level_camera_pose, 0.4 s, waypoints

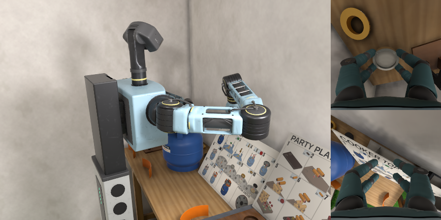R 301 474 1174, 18 96 21, 76 0 -65, 32, tips 19 -24 131, 19 24 131, -19 24 131, -19 -24 131. L 110 722 1627, 0 100 0, -100 0 -5, 40, tips 19 28 131, 19 -28 131, -19 -28 131, -19 28 131. Base. Camera 1466, -2 31 95, 100 5 0
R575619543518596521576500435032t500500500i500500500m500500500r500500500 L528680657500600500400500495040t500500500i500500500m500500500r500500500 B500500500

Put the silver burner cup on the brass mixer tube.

R575618543518596521576500435031t500501500 L528643659500600500401500517025t500490498i500515496m500516496r500484496
